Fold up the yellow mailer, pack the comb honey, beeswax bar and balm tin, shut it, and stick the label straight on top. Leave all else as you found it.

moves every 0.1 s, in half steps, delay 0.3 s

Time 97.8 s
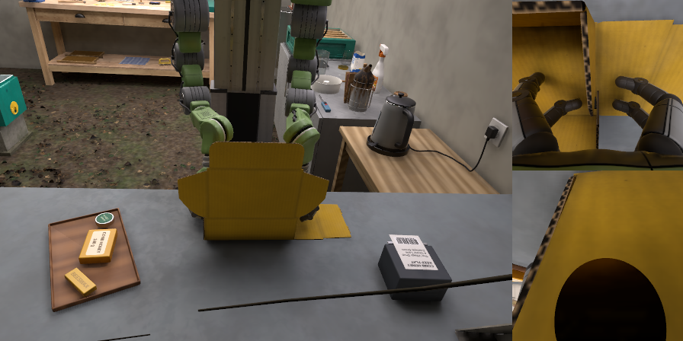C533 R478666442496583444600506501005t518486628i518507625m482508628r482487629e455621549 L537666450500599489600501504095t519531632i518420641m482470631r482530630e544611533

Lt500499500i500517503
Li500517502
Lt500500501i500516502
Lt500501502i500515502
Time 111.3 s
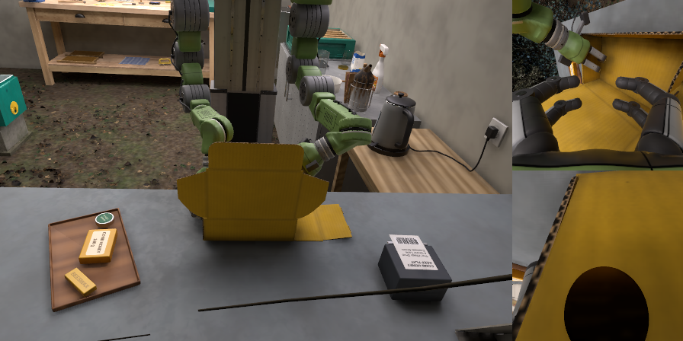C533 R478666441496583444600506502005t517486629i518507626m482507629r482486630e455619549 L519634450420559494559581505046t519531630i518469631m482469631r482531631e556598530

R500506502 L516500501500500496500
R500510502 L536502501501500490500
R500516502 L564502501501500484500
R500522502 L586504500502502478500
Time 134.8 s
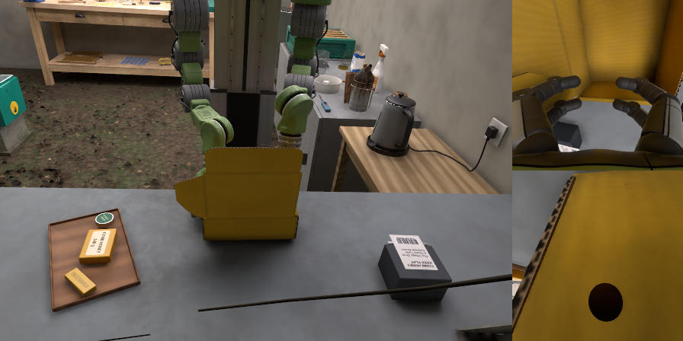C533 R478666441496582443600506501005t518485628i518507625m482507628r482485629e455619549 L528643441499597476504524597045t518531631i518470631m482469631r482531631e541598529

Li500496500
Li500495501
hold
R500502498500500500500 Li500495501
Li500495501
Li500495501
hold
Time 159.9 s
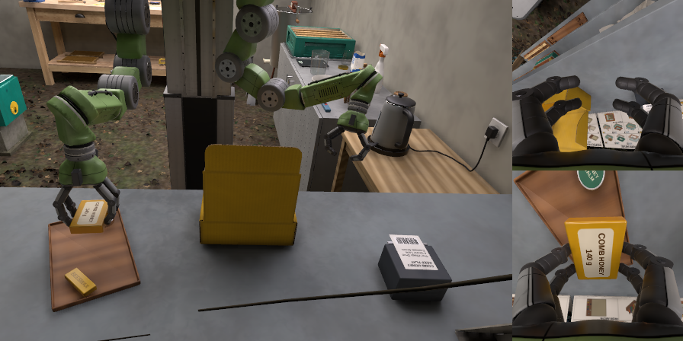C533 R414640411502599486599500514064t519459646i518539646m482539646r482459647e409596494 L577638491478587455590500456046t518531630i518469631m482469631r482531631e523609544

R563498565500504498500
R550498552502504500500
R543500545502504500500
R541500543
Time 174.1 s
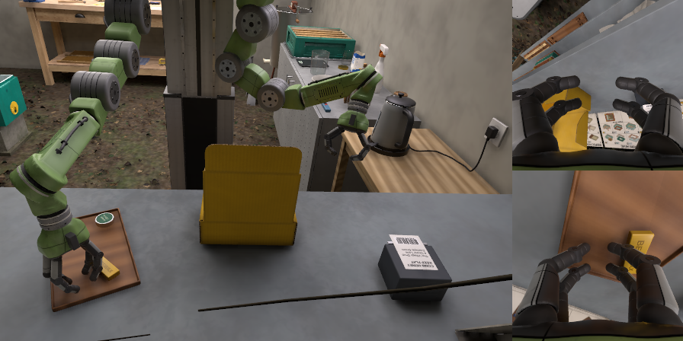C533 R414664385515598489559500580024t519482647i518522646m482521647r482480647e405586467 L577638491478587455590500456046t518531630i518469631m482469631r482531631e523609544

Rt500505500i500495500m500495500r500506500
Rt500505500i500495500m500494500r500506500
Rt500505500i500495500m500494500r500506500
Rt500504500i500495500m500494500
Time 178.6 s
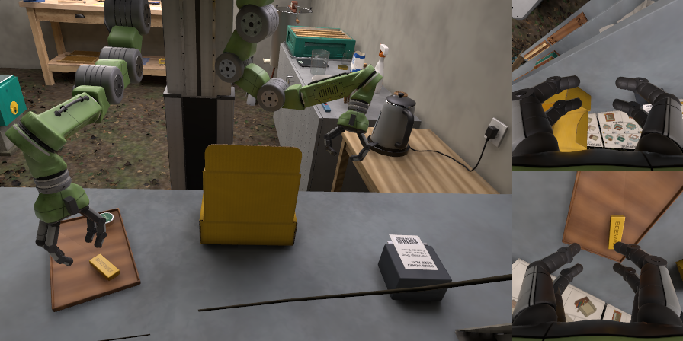C533 R416644388514598490560500580049t519467647i518532647m482533647r482467647e407583472 L577638491478587455590500456046t518531630i518469631m482469631r482531631e523609544

R512516521t500501500
R512518521502502502500
R512520521502502502500m500499500r500501500
R511524517
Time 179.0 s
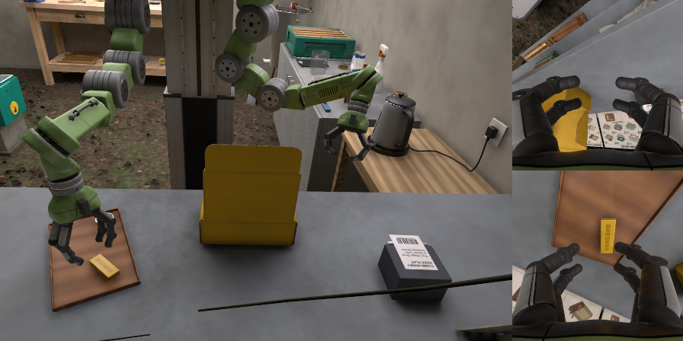C533 R420647393513599491560500580050t519467647i518533647m482533647r482467647e408587476 L577638491478587455590500456046t518531630i518469631m482469631r482531631e523609544

R507528513
R503538508
R502542504500500500500
R500542504
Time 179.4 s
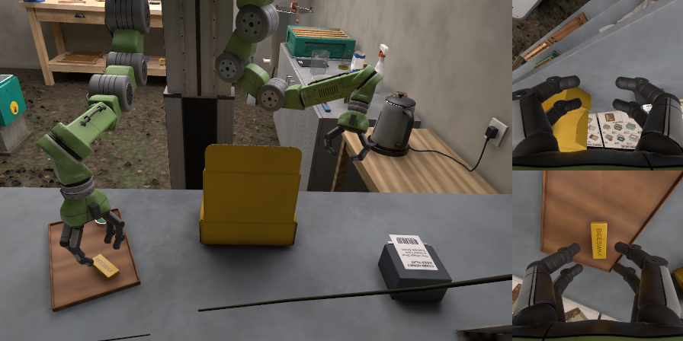C533 R422653396511599491561500579049t519468647i518533647m482533647r482468647e410591479 L577638491478587455590500456046t518531630i518469631m482469631r482531631e523609544

R498534502
R498522502
R498512502
hold
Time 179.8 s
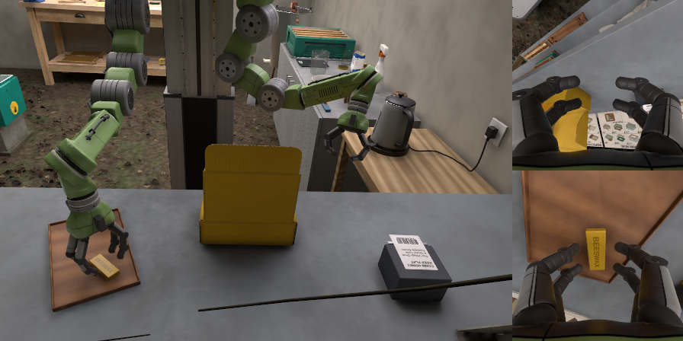C533 R423660397511599492561500579049t519468647i518533647m482532647r482468647e411594479 L577638491478587455590500456046t518531630i518469631m482469631r482531631e523609544

hold
hold
hold
Ri500499499
Rt500505500i500494500m500495500r500505500
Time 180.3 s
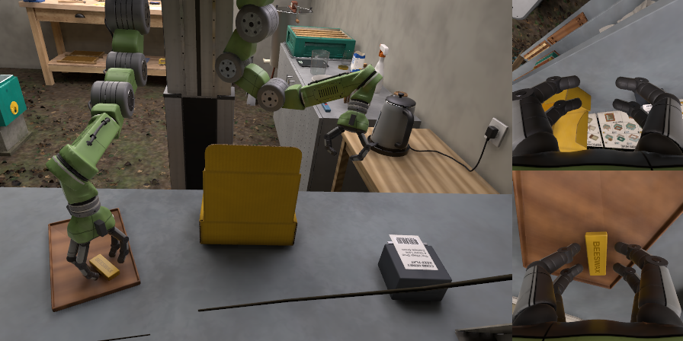C533 R423664397511599492561500579049t519468647i518533647m482532647r482468647e410595479 L577638491478587455590500456046t518531630i518469631m482469631r482531631e523609544

hold
Rt500505500i500495500m500495500r500505500
Rt500505500i500494500m500495500r500505500
Rt500505500i500494500m500495500r500505500
Rt500505500i500495500m500495500r500505500
Rt500505500i500494500m500495500r500505500
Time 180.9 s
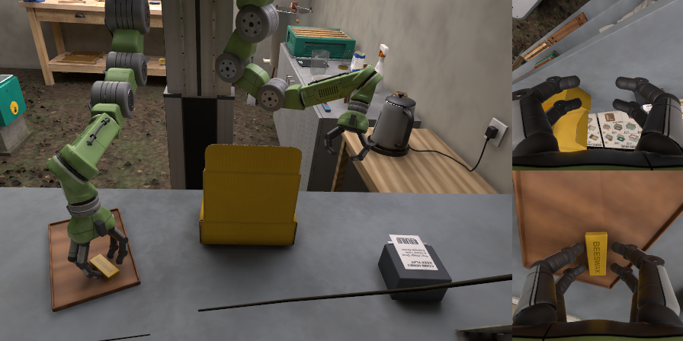C533 R423664397511599492561500579037t519473647i518527647m482527647r482473647e410595479 L577638491478587455590500456046t518531630i518469631m482469631r482531631e523609544

Rt500505500i500494500m500495500r500505500
Rt499500500i500499500m500495500r500505500
Rt500504498i500493497m500494498r500505498
Rt500511496i500484494m500486495r500514495
Rt500517494i500477491m500478491r500522491
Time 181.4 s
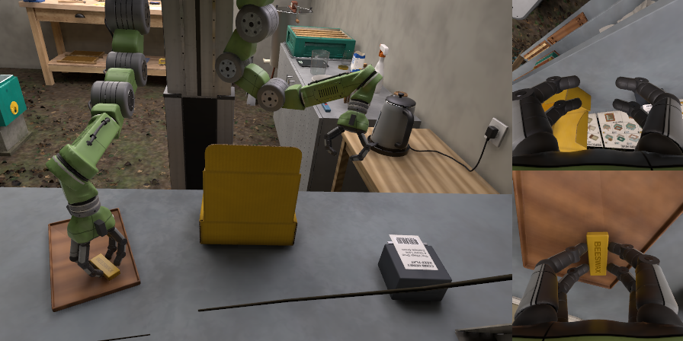C533 R423664397511599492561500579027t519479647i518522647m482522647r482478647e410595479 L577638491478587455590500456046t518531630i518469631m482469631r482531631e523609544

Rt500517493i500476490m500477490r500523490
hold
R500500504m500478491
Ri500476490m500483494r500516494
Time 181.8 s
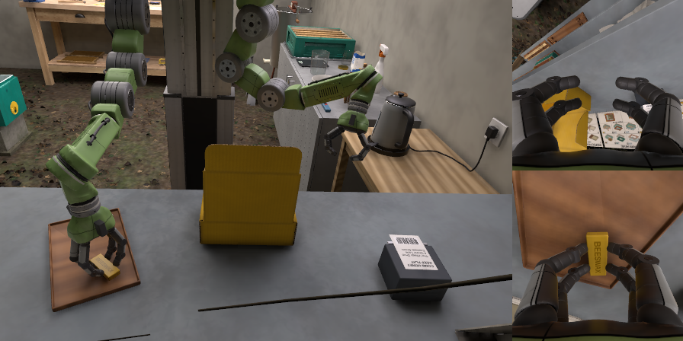C533 R423664397511599491561500579025t518480646i518521646m482520646r482480646e410595479 L577638491478587455590500456046t518531630i518469631m482469631r482531631e523609544

Ri500475490
R498502504
R498494504502500502500
R498476504
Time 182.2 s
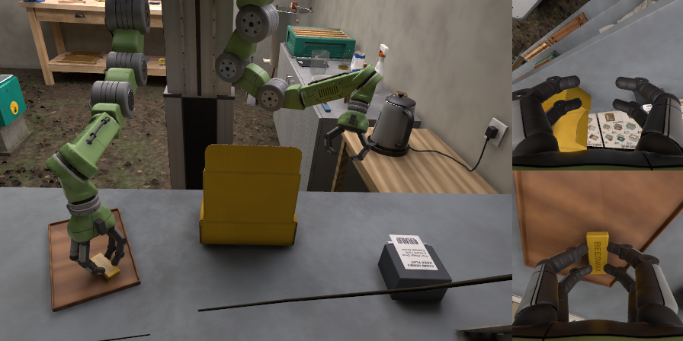C533 R423663397512599491561500579024t519480646i518521646m482517645r482484645e410595479 L577638491478587455590500456046t518531630i518469631m482469631r482531631e523609544

R500448502
R500424502
R500412502
R500418502
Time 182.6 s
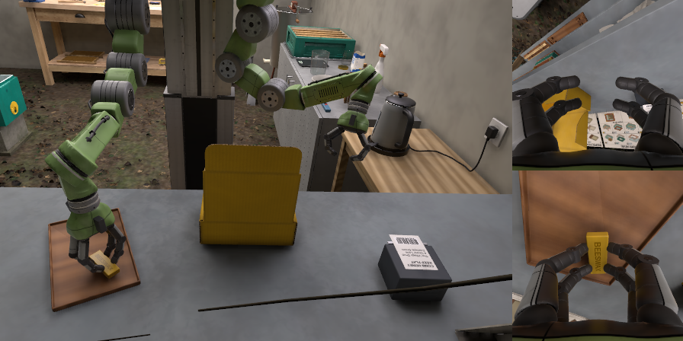C533 R423660397511599491561500579024t519480646i518520646m482517645r482483645e410595479 L577638491478587455590500456046t518531630i518469631m482469631r482531631e523609544

R498438502
R498464502
R498484502
hold
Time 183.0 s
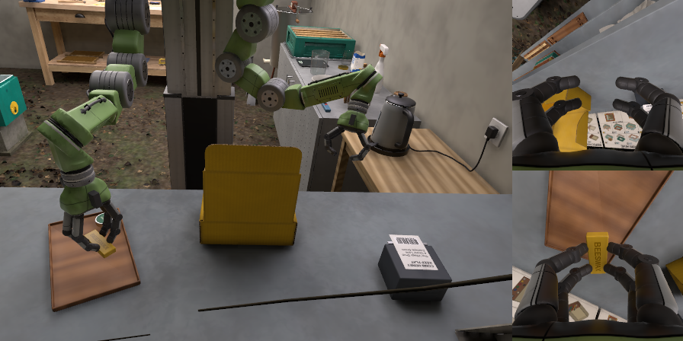C533 R423643397511599491561501579024t519480646i518520646m482517645r482483645e411589479 L577638491478587455590500456046t518531630i518469631m482469631r482531631e523609544

hold
hold
R507498515500506500500
R518498529500512500500
R530500552500520500500
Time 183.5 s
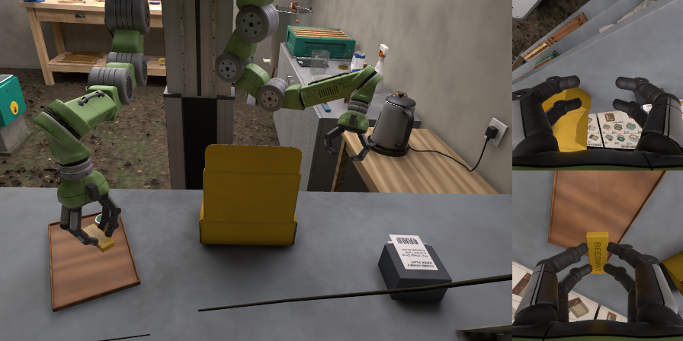C533 R423640397511599492561500579024t519480646i518520646m482517645r482483645e411586479 L577638491478587455590500456046t518531630i518469631m482469631r482531631e523609544

R541498571500530500500
R550498584500534500500
R551500588502536500500
R551500588502538498500e515522571
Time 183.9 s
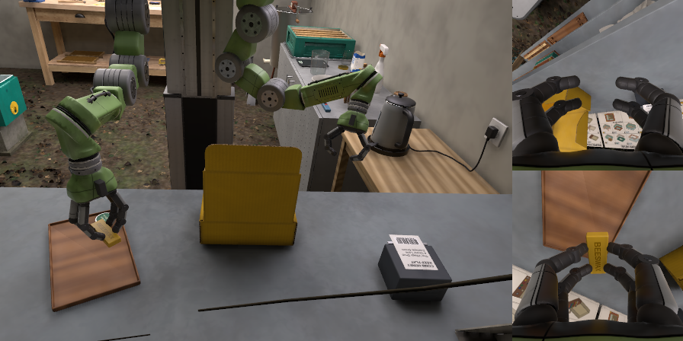C533 R426640402510599490568500574024t519480646i518520646m482517645r482483645e412589485 L577638491478587455590500456046t518531630i518469631m482469631r482531631e523609544

R552500586502538498500
R552502586502536500500
R554502586502536500500e509518561 Le500498500
R554500586502538498500
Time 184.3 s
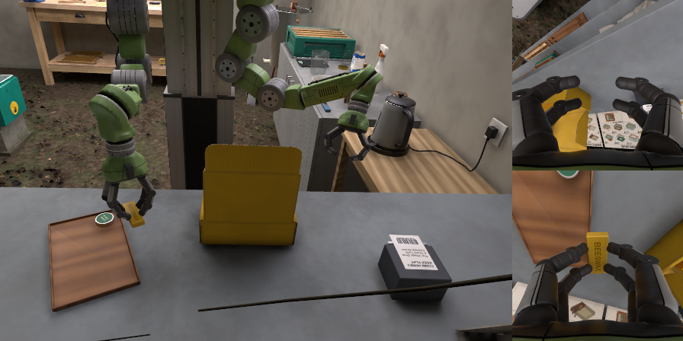C533 R437640420507599487585501553024t519480646i518520646m482517646r482483645e416594502 L577638491478587455590500456046t518531630i518469631m482469631r482531631e523609544

R554500586502538498500
R556500582502534500500
R563500573502530500500
R578500552502522498500
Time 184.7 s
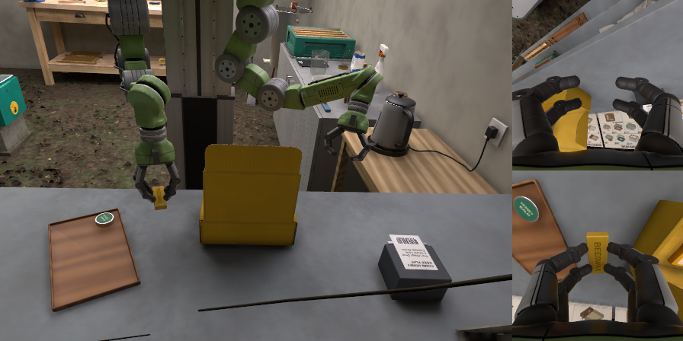C533 R449640438504599486596501529024t519480646i518520646m482517646r482484645e418598516 L577638491478587455590500456046t518531630i518469631m482469631r482531631e523609544

R592502533502512498500
R585500516
R568498507t500517493i500475489r500516494
R558498504502500498500
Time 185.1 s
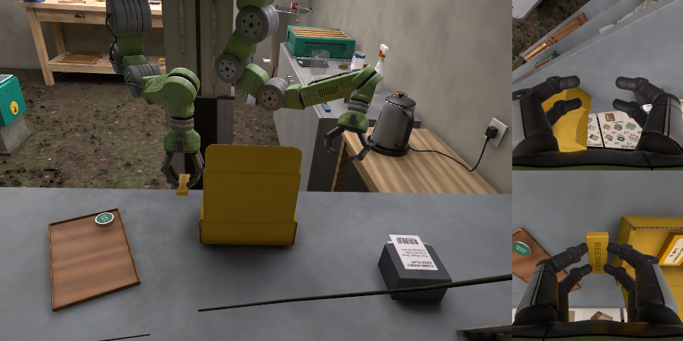C533 R460640452500599485600501509024t519480646i518520646m482517646r482483645e420596524 L577638491478587455590500456046t518531630i518469631m482469631r482531631e523609544

R558498504
R572498497
R581500486
R567498461
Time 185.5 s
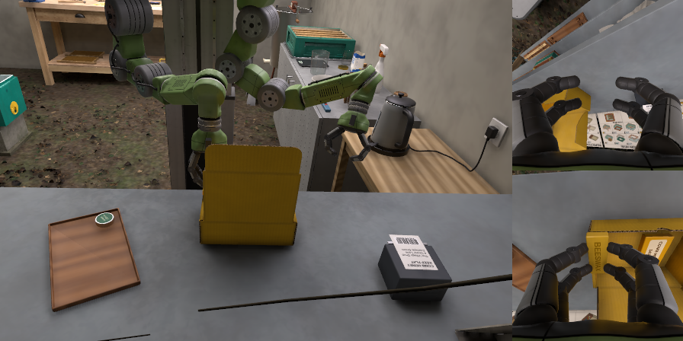C533 R479640455500599486600501505024t519480646i518520646m482517646r482484645e428594519 L578638491478587455590500456046t518531630i518469631m482469631r482531631e523609544

R545500441
R521508433
R505522440
R493542457
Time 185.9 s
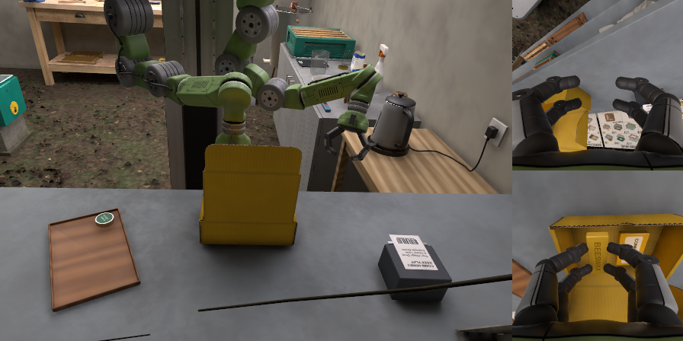C533 R493641453500599487600501505024t519480646i518520646m482517646r482484645e439590512 L577638491479587455590500457046t518531630i518469631m482469631r482531631e522609544

R486558473
R483564485
R483564489
R486554493
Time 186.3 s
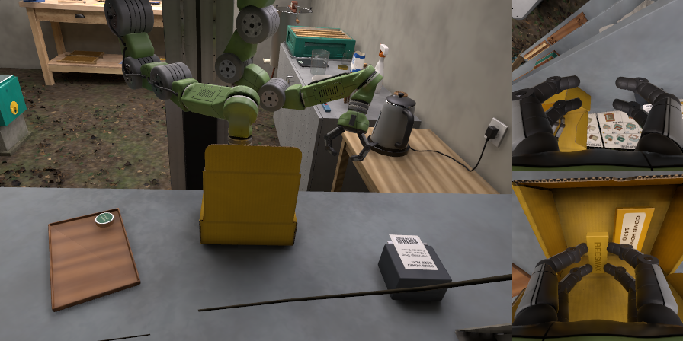C533 R498644439500599488600501505024t519480646i518520646m482517646r482484645e445589503 L578638491478587455590500457046t518531630i518469631m482469631r482531631e522608544

R492540497
R496528500498500500500
R496520502
R498514504
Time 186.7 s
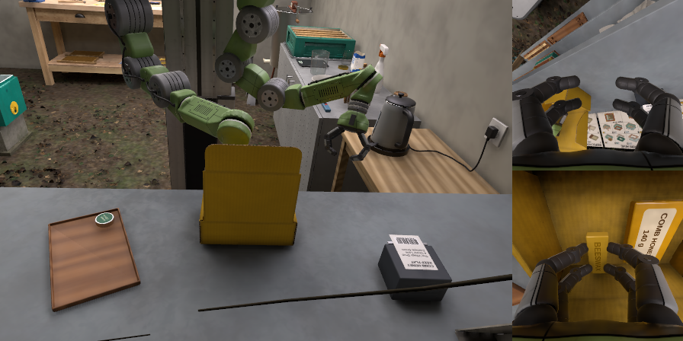C533 R495658436500599487600500505024t519480646i518520646m482517646r482484645e443595502 L577638491478587455590500457046t518531630i518469631m482469631r482531631e522608544

R498508504
R498508504
Rr499515495
hold
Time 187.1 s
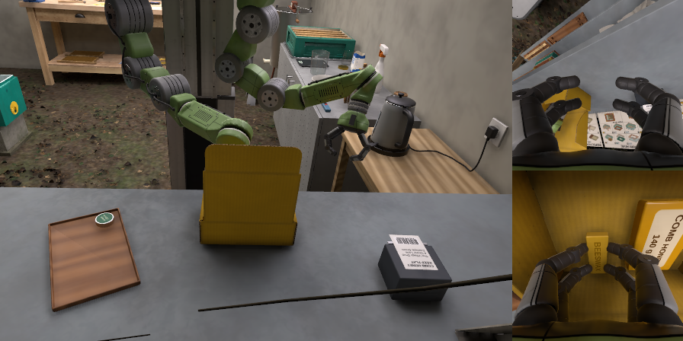C533 R495663435500599486600501505024t519480646i518520646m482517645r482484645e443597502 L577638491478587455590500456046t518531630i518469631m482469631r482531631e522608544

hold
R496506502t500509497i500487496m500492498r500508498
R496504502t500501500i500499500m500500501r500501500
Rt500499500i500501500m500501500r500499500
R498500502t500499500i500501500m500502500r500498500
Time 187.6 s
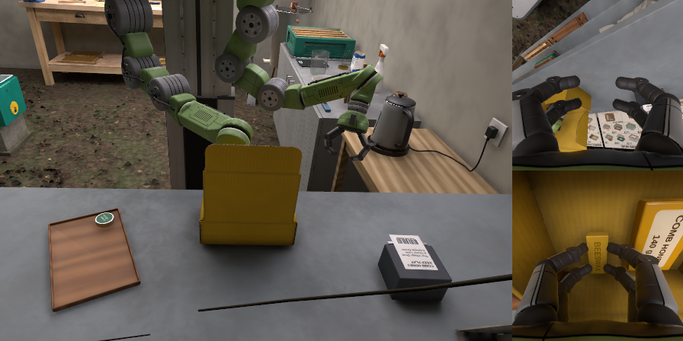C533 R495663435500599485600500505024t519480646i518520646m482517645r482483645e443597502 L577638491478587455590500456046t518531630i518469631m482469631r482531631e523609544

R498492502t500498499i500501499m500503500r500497500
R498480504t500498499i500502499m500504500r500496500
R500460506t500494500i500506500m500509501r500491501
R505442508m500508501r500492501
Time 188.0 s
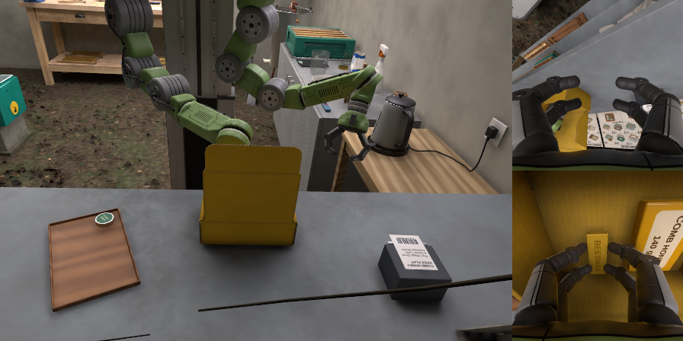C533 R495664435500599486600500505028t519478647i518522647m482517645r482483645e443597502 L578638491478587455590500456046t518531630i518469631m482469631r482531631e523609544

R511426513m500507501r500493501
R513422517
R508432531
R498446550
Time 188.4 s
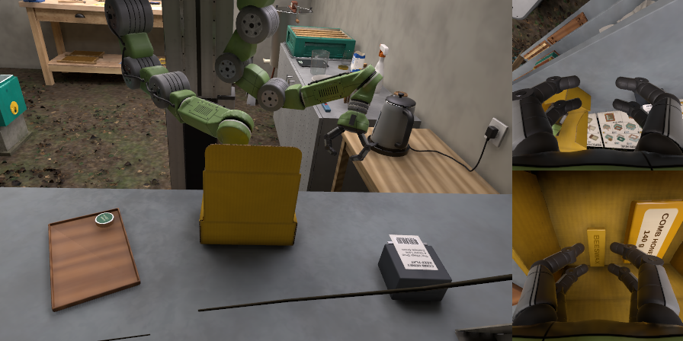C533 R495656436500599486600500505038t519473646i518527647m482525646r482475646e443594502 L577638491478587455590500456046t518531630i518469631m482469631r482531631e522608544

R483468569
R464484578
R437496561e448526550
R411500535
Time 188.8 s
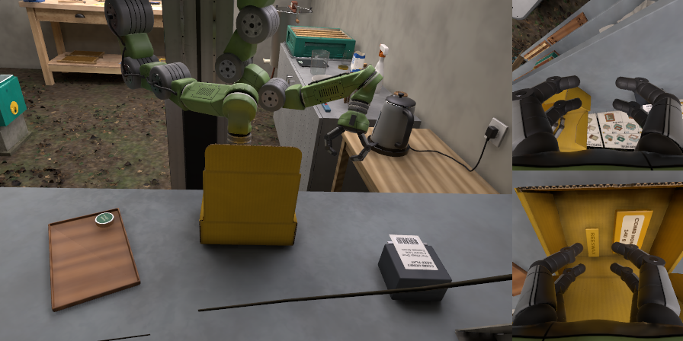C533 R497642442501599486600500505040t519472647i518528647m482528647r482472647e443589506 L578638491478587455590500456046t518531630i518469631m482469631r482531631e522608544

R393502512
R386500499
R382502493502498502500
R382502491502496502500
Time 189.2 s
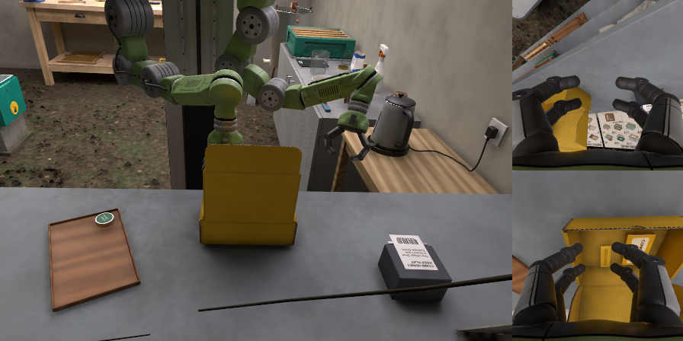C533 R488640454501599485600500505041t519472647i518528647m482528647r482472647e432593518 L577638491478587455590500456046t518531630i518469631m482469631r482531631e523609544

R383500483506488502500
R384500475508482503500
R384502467508478505500
R384502465508474505500
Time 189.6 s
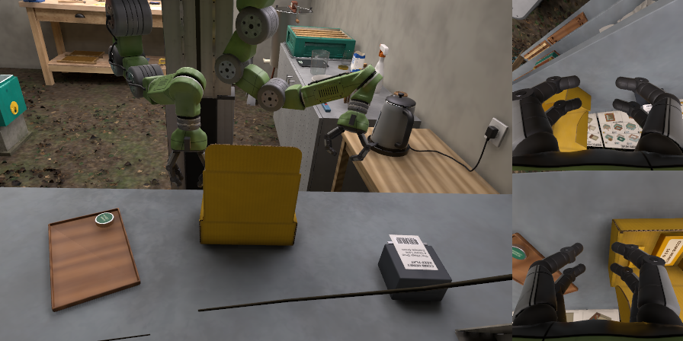C533 R462640453501599486600500507041t519472647i518528647m482528647r482472647e419597524 L577638491478587455590500456046t518531630i518469631m482469631r482531631e523609544

R384500463508472505500
R386498465508474505500
R392498468508474505500
R398498468508476505500
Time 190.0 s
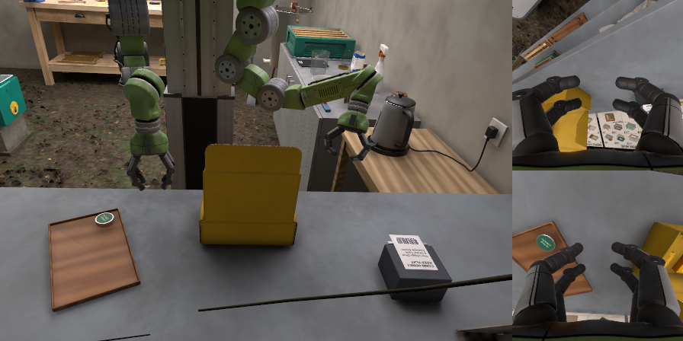C533 R438640447502600492597500523041t519472647i518528647m482528647r482472647e413599522 L577638491478587455590500456046t518531630i518469631m482469631r482531631e523609544

R422500476506482502500
R449500484502488502500
R476500494
R492498501
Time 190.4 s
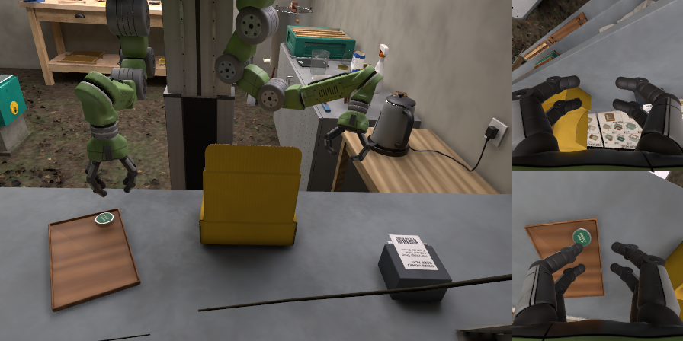C533 R415640440501600499591500541041t519472647i518528647m482528647r482472647e409597515 L577638491478587455590500456046t518531630i518469631m482469631r482531631e523609544

Re501522492
R500498502500500500500
hold
hold
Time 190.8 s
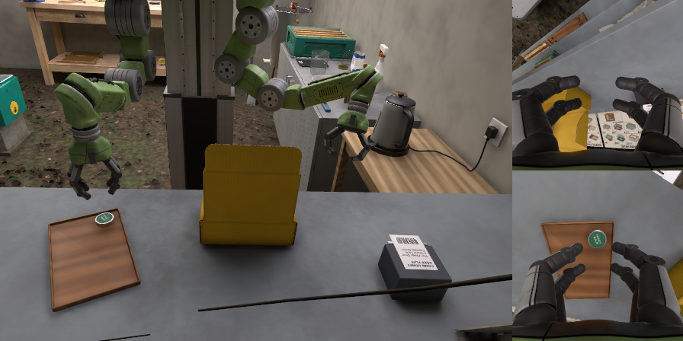C533 R408640437500600500589500546041t519472647i518528647m482528647r482472647e407597512 L577638491478587455590500456046t518531630i518469631m482469631r482531631e523609544

R498500502
hold
hold
R498500502
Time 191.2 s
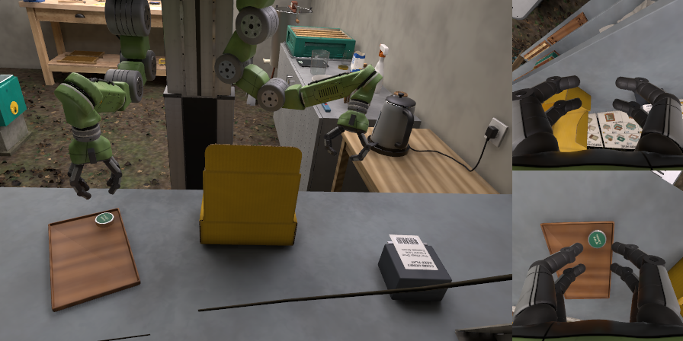C533 R408640438500600500589500546041t519472647i518528647m482528647r482472647e407598512 L577638491478587455590500456046t518531630i518469631m482469631r482531631e523609544

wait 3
R498508500t500496500i500504500m500504500r500496500
R498522500
R498540500i500503500
R498552500
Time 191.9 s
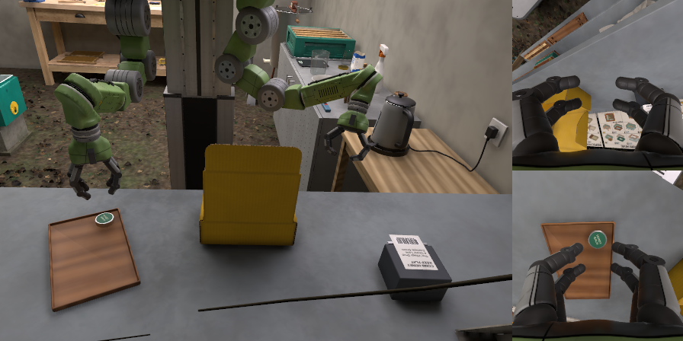C533 R408640437500600500589500546041t519472647i518528647m482528647r482472647e407598512 L577638491478587455590500456046t518531630i518469631m482469631r482531631e523609544

R498560500
R500560500
R500554502
R500546502
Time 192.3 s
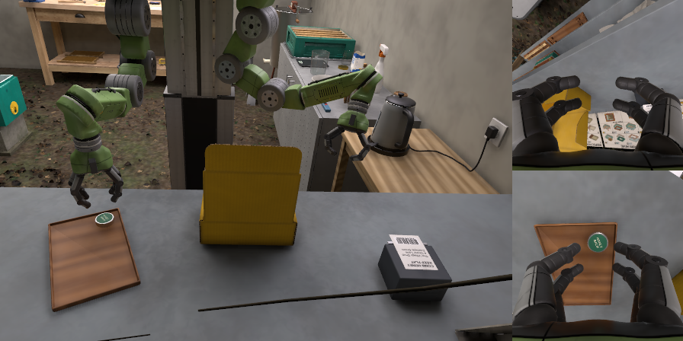C533 R408648437500600500589500546048t519468647i518532647m482532647r482468647e407602512 L577638491478587455590500456046t518531630i518469631m482469631r482531631e523609544

R498534502
R498524502
R500516502
R500508502
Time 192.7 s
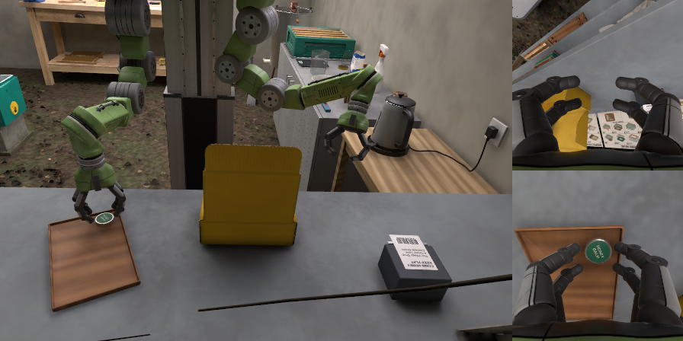C533 R408660437500600500589500546048t519468647i518532647m482532647r482468647e407608513 L577638491478587455590500456046t518531630i518469631m482469631r482531631e523609544

R498502502
hold
hold
R500500502
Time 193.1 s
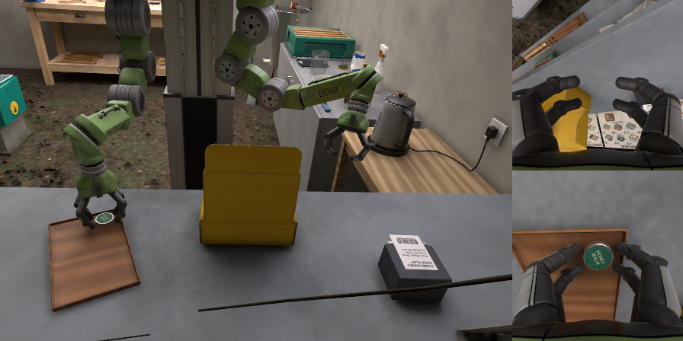C533 R408664437500600500589500546048t519468647i518532647m482532647r482468647e407610513 L577638491478587455590500456046t518531630i518469631m482469631r482531631e523609544

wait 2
Rt500505500i500495500m500495500r500505500
hold
Rt500505500i500495500m500495500r500505500
Rt500505500i500495500m500495500r500505500
Rt500505500i500495500m500495500r500505500
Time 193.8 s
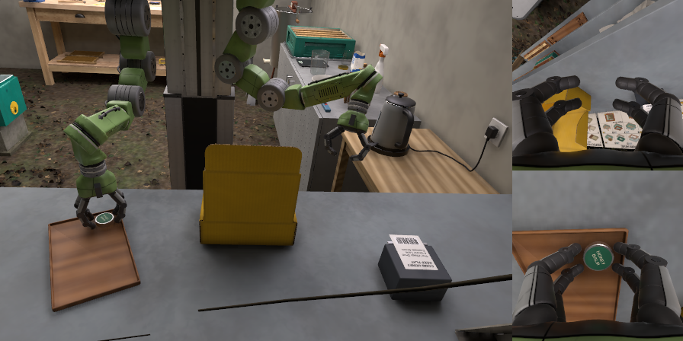C533 R408664437500600500589500546043t519470647i518530647m482530647r482470647e407610514 L577638491478587455590500456046t518531630i518469631m482469631r482531631e523609544

Rt500505500i500495500m500495500r500505500
Rt499500500i500499500m500499500r500505500
Rt500506498i500491497m500491497r500508497
Rt500512496i500482494m500482494r500516494
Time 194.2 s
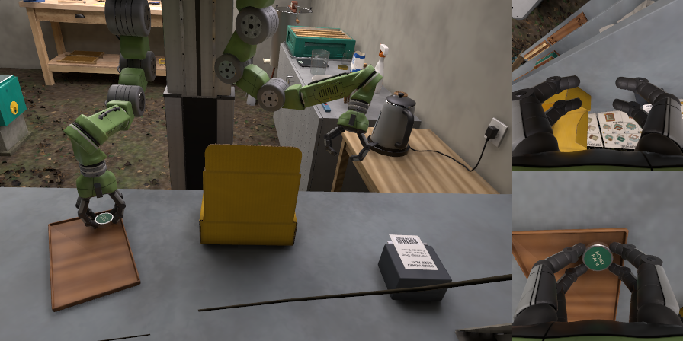C533 R408664437500600500589500546033t519476647i518525647m482525647r482476647e407610514 L577638491478587455590500456046t518531630i518469631m482469631r482531631e523609544

hold
Rm500484495
Rr500515495
hold
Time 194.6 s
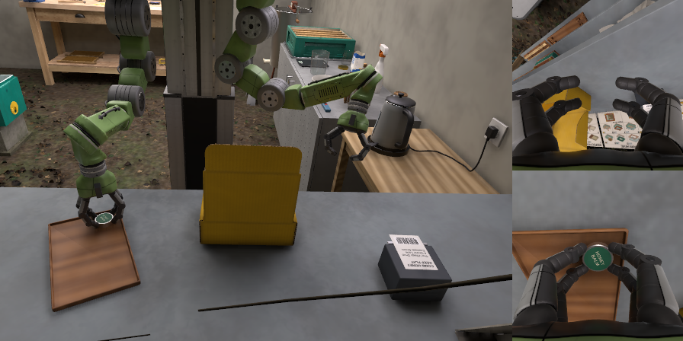C533 R408664437500600500589500546029t519478646i518523646m482522646r482478646e407610514 L577638491478587455590500456046t518531630i518469631m482469631r482531631e523609544

hold
R498490502e500484498
R498480502e500480498
R500458502e500480496
R500440504
R498418502t500511496i500483494r500516495
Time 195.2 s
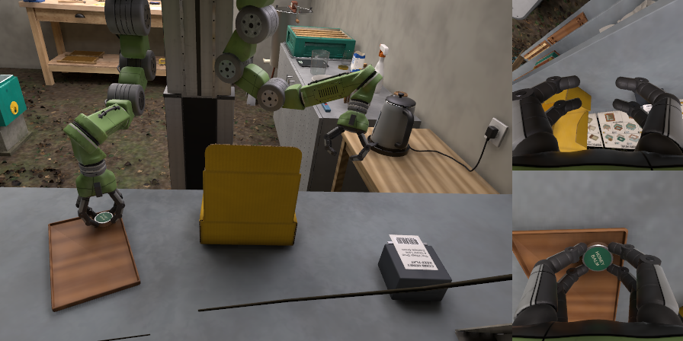C533 R408664437500600500589500546029t519478646i518523646m482521646r482478646e407609514 L577638491478587455590500456046t518531630i518469631m482469631r482531631e523609544

R498412502t499513495i500480493m500483494r500519493
R498426500t499514495i500478492m500481493r500521492
R498450500i500477491m500480492r500522492
R498474502
